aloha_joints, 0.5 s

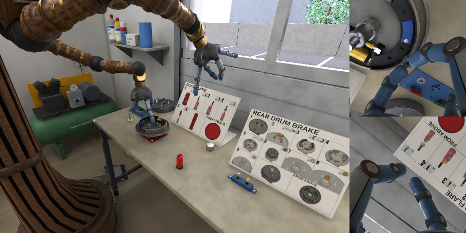R joints 78 107 -101 103 75 -58 -43, 739 -623 401, 47 -27 -84, 27 95 -16, 14, tips 0 -17 179, 146 0 157, 0 17 179, -146 0 158. L joints -3 59 -80 88 57 -95 75, 537 -239 126, 1 -3 -100, -98 18 -2, 11, tips 0 16 163, 127 0 172, 0 -15 163, -128 0 172. Torso joints 451. Base. Camera -39 -1125 653, 61 64 -47, 72 -69 0
[-0.046, 1.023, -1.399, 1.533, 1.000, -1.660, 1.312, 0.06, 0.000, 0.016, 0.163, 0.127, 0.000, 0.172, 0.000, -0.015, 0.163, -0.128, 0.000, 0.172, 1.357, 1.870, -1.763, 1.791, 1.302, -1.008, -0.755, 0.07, 0.000, -0.017, 0.179, 0.146, 0.000, 0.157, 0.000, 0.017, 0.179, -0.146, 0.000, 0.158, 0.451, 0.000, 0.000, 0.000]

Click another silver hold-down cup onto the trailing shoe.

[-0.086, 1.017, -1.391, 1.450, 0.997, -1.630, 1.312, 0.00, 0.000, 0.008, 0.158, 0.130, 0.000, 0.171, 0.000, -0.004, 0.155, -0.129, 0.000, 0.171, 1.358, 1.870, -1.763, 1.792, 1.302, -1.008, -0.755, 0.07, 0.000, -0.017, 0.179, 0.146, 0.000, 0.157, 0.000, 0.016, 0.179, -0.146, 0.000, 0.158, 0.451, 0.000, 0.000, 0.000]
